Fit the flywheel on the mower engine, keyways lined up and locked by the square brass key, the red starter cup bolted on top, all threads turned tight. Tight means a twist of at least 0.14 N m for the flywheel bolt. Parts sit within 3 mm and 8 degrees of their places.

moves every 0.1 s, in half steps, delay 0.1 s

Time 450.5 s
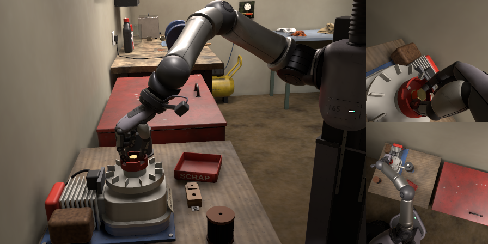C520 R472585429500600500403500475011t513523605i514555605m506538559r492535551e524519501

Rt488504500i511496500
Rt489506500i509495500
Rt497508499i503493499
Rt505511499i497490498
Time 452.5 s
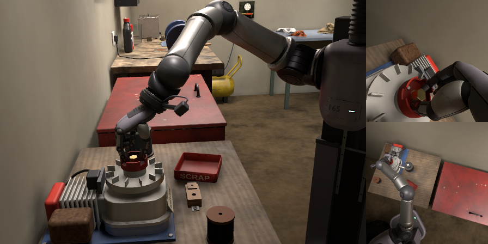C520 R472585429500600500403500475011t511523605i515556605m506538559r492535551e524519501

Rt489505499i511495499
Rt494507499i506494499
Rt502509499i499491498
Rt508511499i494488497
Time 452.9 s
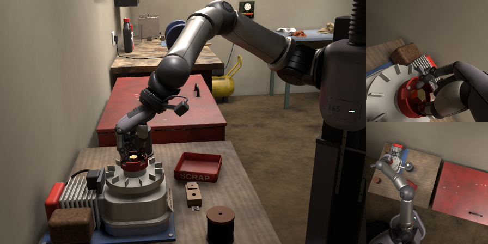C520 R472585429500600500403500475001t502530604i524549605m506538559r492535551e524519501

Rt510511498i494488496
Rt510507499i495491497
hold
Rt510508498i495491496
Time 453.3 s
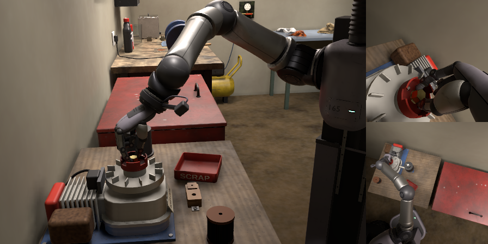C520 R472585429500600500403500475000t505530604i521549605m506538559r492535551e524519501

Rt510509497
Rt510510496i496489495
Ri496489495
Rt509512495i497488495
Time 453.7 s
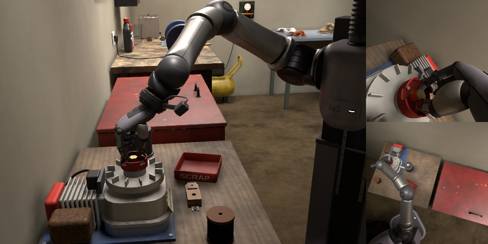C520 R471585429500600500403500475004t509528604i517551605m506538559r492535551e524519501

hold
Ri500487496
Rt502498500i499502500
R503498499t501495500i499505500
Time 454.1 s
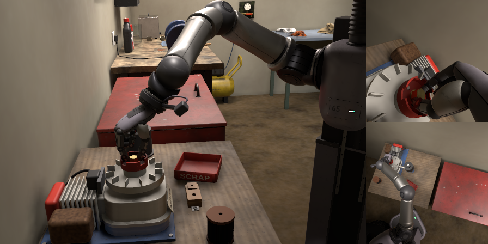C520 R472585429500600500403500475006t514527604i513552605m506538559r492535551e524519501

Rt499496500i500504500
Rt495498500i504502500
Rt490501500i509499500
Rt488505500i511495500
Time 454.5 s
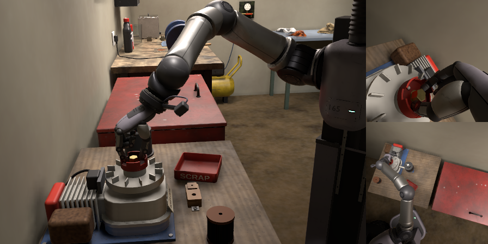C520 R472585429500600500403500475011t509523604i517555605m506538559r492535551e524519501

Rt491506500i508494500
Rt499508500i502493499
Rt506511499i496490497
Rt510512498i494488496
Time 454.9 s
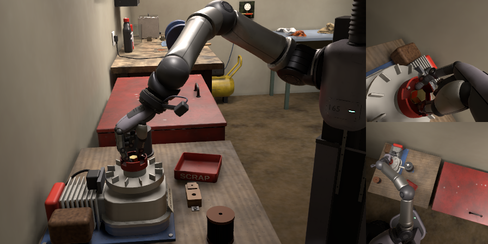C520 R471585429500600500403500475000t503531604i524548605m506538559r492535551e524519501

Rt510507499i495491497
hold
Rt510507498i495491496
Rt510509497
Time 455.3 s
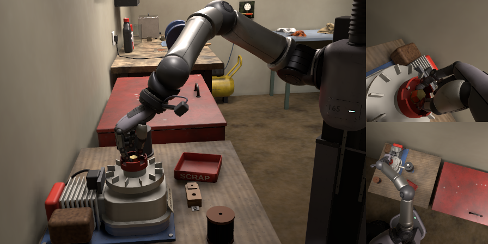C520 R471585429500600500403500475001t505530605i521549605m506538559r492535551e524519501

Rt510510496
Rt510511496i497489496
Ri496489495
Rt508513495
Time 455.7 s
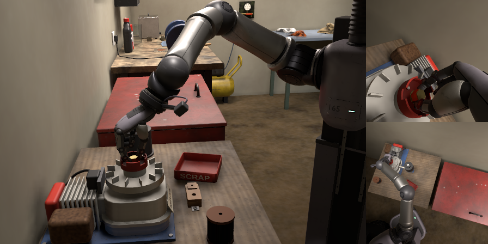C520 R471585429500600500403500475004t510527605i516551605m506538559r492535551e524519501

Rt507514495
Rt502500499i499501500
Rt502497499i500504500
Rt501496500i499504500
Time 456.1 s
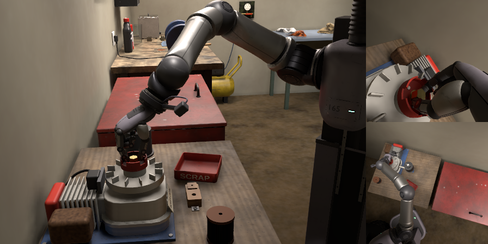C520 R471585429500600500403500475007t513525604i513553605m506538559r492535551e524519501

Rt498497500i502503500
Rt492500500i507500500
Rt488503500i511497500
Rt489506500i510495500
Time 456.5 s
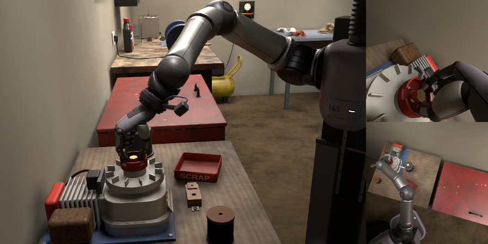C520 R471585429500600500403500475009t506524604i520554605m506538559r492535551e524519501

Rt496507500i505494500
Rt504510499i498491498
Rt509512498i494488496
Rt511508499
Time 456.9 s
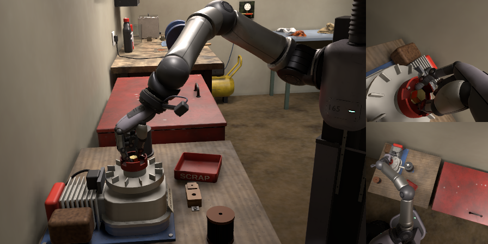C520 R471585429500600500403500475000t503532604i523548605m506538559r492535551e524519501

Ri495491497
hold
Rt509508497
Rt510509497i496490496
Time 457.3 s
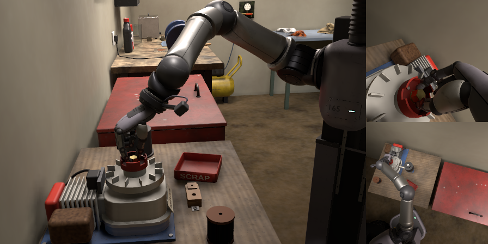C520 R471585429500600500403500475001t506530605i521549606m506538559r492535551e524519501

Rt510510496i496489495
Ri496489495
Rt509512495i497488495
hold
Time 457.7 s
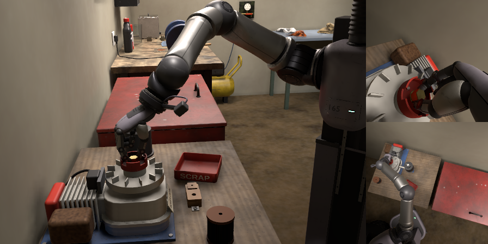C520 R471585429500600500403500475004t510527604i516551605m506538559r492535551e524519501

Rt504500500i497501500
Rt503498500i498503500
Rt502496500i498505500
Rt500497500i500503500
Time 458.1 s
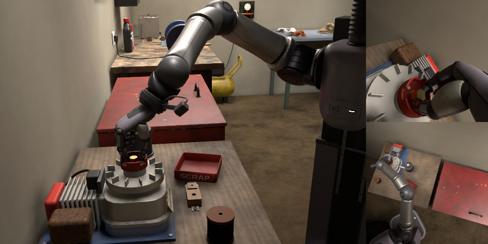C520 R472585429500600500403500475009t514524604i513554605m506538559r492535551e524519501

Rt494499500i505501500
Rt489502500i509498500
Rt488505500i511495500
Rt493506499i507494499
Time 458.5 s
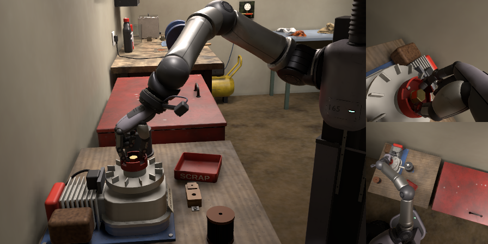C520 R472585429500600500403500475008t504525605i522553605m506538559r492535551e524519501

Rt501509499i501492498
Rt507511499i495489497
Rt510512498i494488496
Rt510507499i495491497
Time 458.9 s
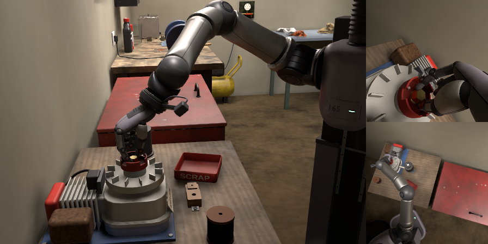C520 R472585428500600500403500475000t503531604i523548605m506538559r492535551e524519501

Rt510507499
Rt510508498i495491496
Rt510509497
Rt510510496i495490495
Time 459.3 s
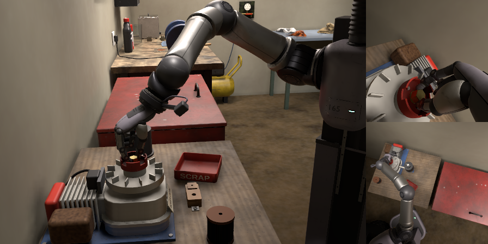C520 R471585429500600500403500475002t506529605i520550605m506538559r492535551e524519501

hold
Rt509512496i497488496
hold
Rt507514495
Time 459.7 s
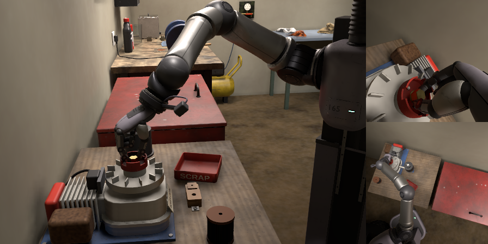C520 R471585429500600500403500475005t512527605i515551605m506538559r492535551e524519501

Rt502499499i498501499
Rt501496499i498504499
R503500499t501496500i499504500
Rt497498500i503503500
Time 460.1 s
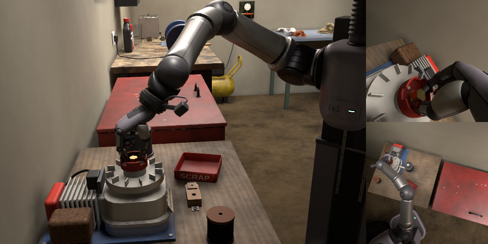C520 R471585429500600500403500475010t514524604i513554605m506538559r492535551e524519501

Rt491500500i508500500
Rt488504500i511496500
Rt490506500i510495500
Rt497508500i503493500
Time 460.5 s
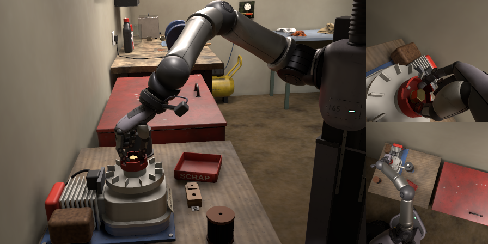C520 R471585429500600500403500475006t502526604i524552605m506538559r492535551e524519501

Rt505510499i497490498
Rt509512498i493488496
Rt511508499
Ri495491497
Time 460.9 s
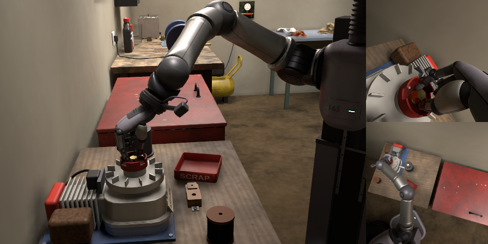C520 R471585428500600500403500475000t504531604i522548605m506538559r492535551e524519501

Rt510508498
Rt510509497i496490496
Ri496489495
Rt510511496i496489495
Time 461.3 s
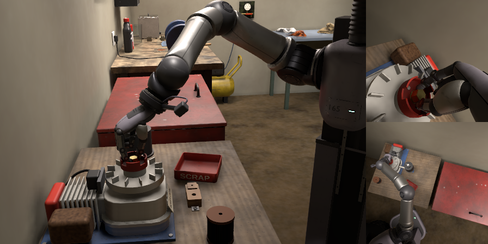C520 R471585429500600500403500475003t507528605i519550606m506538559r492535551e524519501

Ri496489495
Rt509513495
hold
Rt503500500i499500500
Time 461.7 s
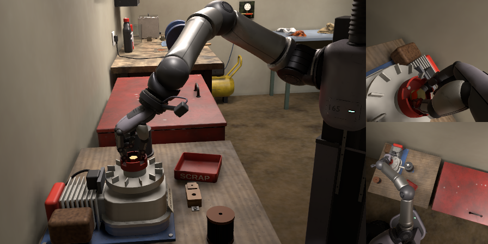C520 R471586429500600501403500475005t513527605i514551605m506538559r492535551e524519501

Rt502497500i499503500
Rt501496500i499504500
Rt499497499i501503499
Rt493499499i506501499
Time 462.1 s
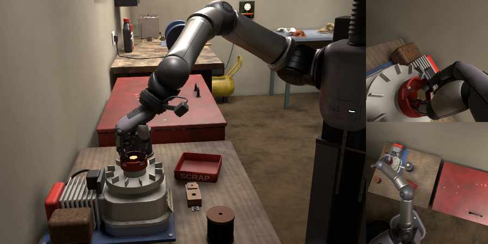C520 R471585429500600500403500475010t514523605i513555605m506538559r492535551e524519501

Rt489503500i510498500
Rt488506500i510496500
Rt494507500i506494500
Rt502509499i500492499
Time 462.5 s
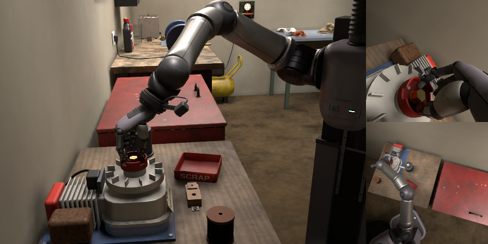C520 R471585429500600500403500475004t501528604i525551605m506538559r492535551e524519501

Rt508511498i495488497
Rt510511498i494488496
Rt510507499i495491497
Rt510507499i495491497
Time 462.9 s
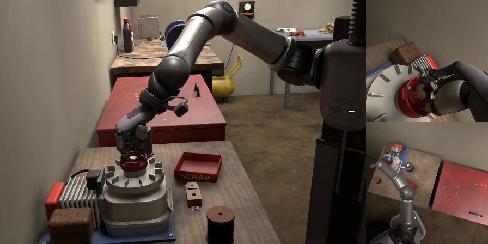C520 R471585429500600500403500475000t504531604i523548605m506538559r492535551e524519501

Rt510508498i495491496
Rt510509497i495490495
Rt510510496i495490495
Rt510511496
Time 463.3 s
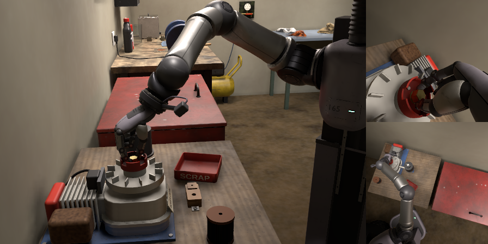C520 R471585429500600500403500475003t508528605i518550605m506538559r492535551e524519501

Ri497488496
Rt508513496i499488496
Rt506514495
Rt501499500i499502500
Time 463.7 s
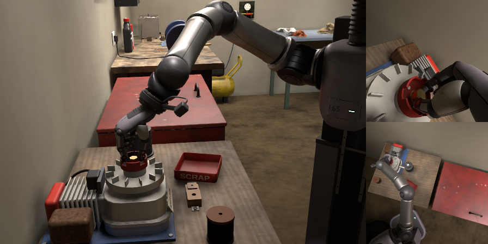C520 R471585429500600501403500475005t513527605i513551605m506538559r492535551e524519501

Rt501496500i499505500
Rt500496499
Rt496498499i504502499
Rt490501500i509499500
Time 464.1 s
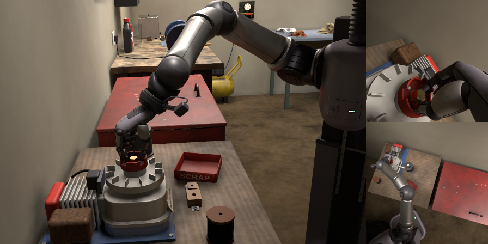C520 R471585429500600500403500475011t513523604i514555605m506538559r492535551e524519501

Rt488504500i511496500
Rt491506500i508495500
Rt499508499i502493499
Rt506511499i496490498
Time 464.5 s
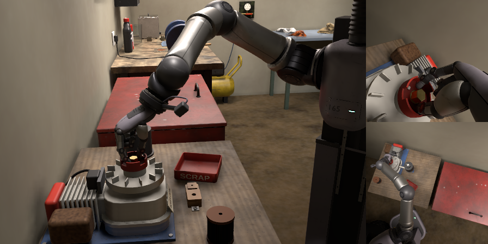C520 R471585429500600500403500475002t501529604i524550605m506538559r492535551e524519501

Rt510512498i494488496
Rt510507499i495491497
Rt510507499
Rt510508498i496491496
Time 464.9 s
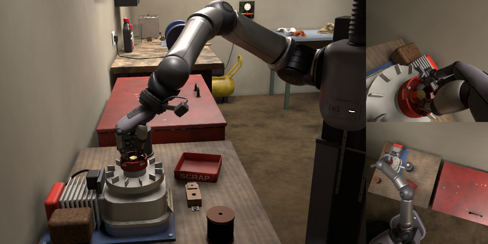C520 R471585429500600500403500475001t505530605i521549605m506538559r492535551e524519501

Rt510509497i496490496
Ri496490495
Rt510511496i496489495
hold
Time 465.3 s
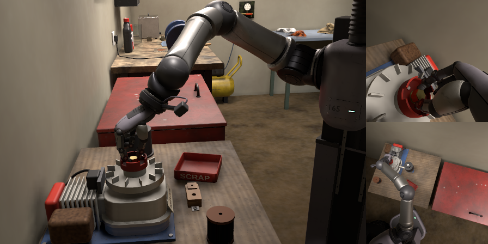C520 R471585429500600500403500475003t508528605i518550605m506538559r492535551e524519501

Ri497488496
hold
Rt503499500i498501500
Rt502496500i500504500
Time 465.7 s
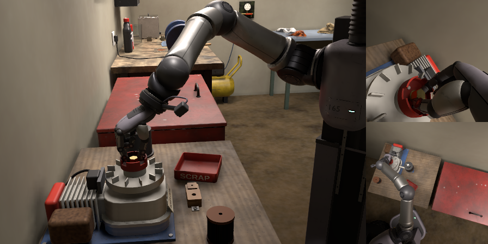C520 R471585429500600500403500475006t512526605i513552605m506538559r492535551e524519501

Rt502496499i500504499
Rt498497499i502503499
Rt492500500i507500500
Rt488504500i510497500
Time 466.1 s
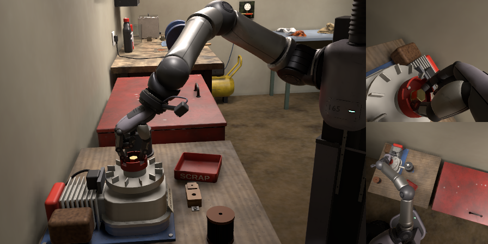C520 R471585429500600500403500475011t511523604i516555604m506538559r492535551e524519501

Rt489506500i510495500
Rt496507500i505494500
Rt503509499i498491499
Rt509512498i494488497
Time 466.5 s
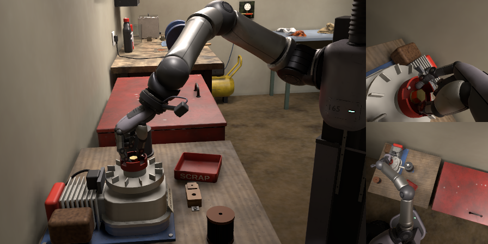C520 R471585429500600500403500475000t502530604i524548605m506538559r492535551e524519501

Rt511508499i494490497
Ri495491497
Rt510507498i496491496
Rt509509497
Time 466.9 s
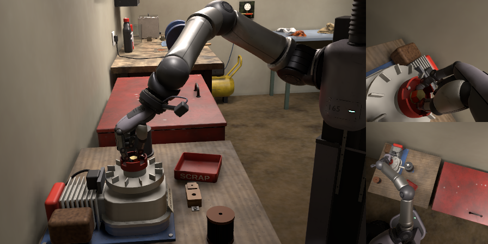C520 R471585429500600500403500475001t506530605i521549606m506538559r492535551e524519501

Rt510510496i496490495
Ri495490495
Rt510511496
Ri497488496
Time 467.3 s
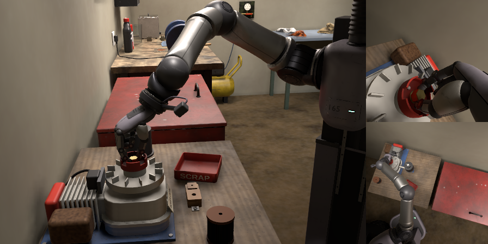C520 R471586429500600500403500475004t510527605i516551605m506538559r492535551e524519501

Rt507513496
Rt503500500i498500500
Rt501498500i499502500
Rt501496499i499505499
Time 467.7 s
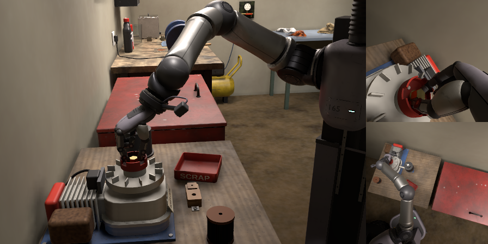C520 R471585429500600500403500475007t513525605i513553606m506538559r492535551e524519501

Rt500497499i501503499
Rt494499500i505502500
Rt490502500i510498500
Rt488505500i511495500
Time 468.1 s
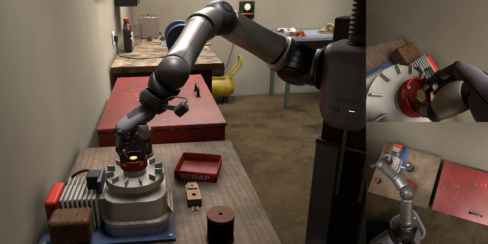C520 R471585429500600500403500475010t508523604i518555605m506538559r492535551e524519501

Rt493507500i507494500
Rt500509500i500492499
Rt507511498i495489497
Rt510512498i494488496
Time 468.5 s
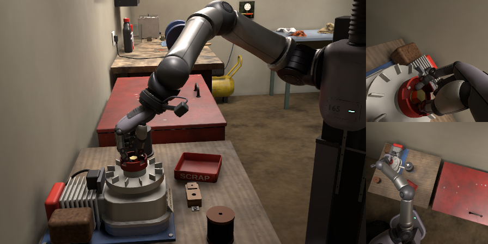C520 R471585429500600500403500475000t503531604i523548605m506538559r492535551e524519501

Rt510507499i495491497
Rt510507499
Rt510507498i495491496
Rt510509497
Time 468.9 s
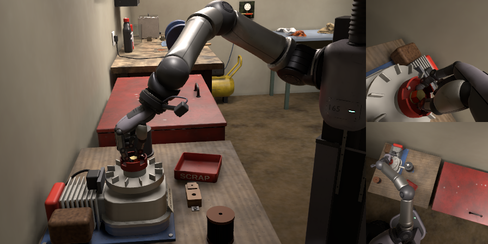C520 R471585429500600500403500475001t505530605i521549605m506538559r492535551e524519501

Rt511510496i496490495
R504500501i496489495
Rt510512496
Ri498488496
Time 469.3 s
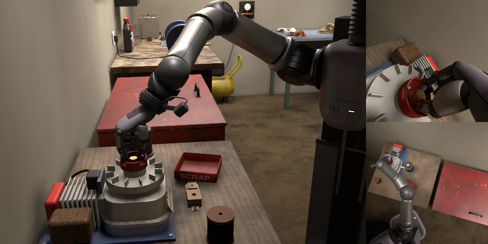C520 R471586428500600500403500475004t508528604i515551605m506538559r492535551e524519501

hold
Rt505499500i498501500
Rt505495500i498504500
Ri499504500
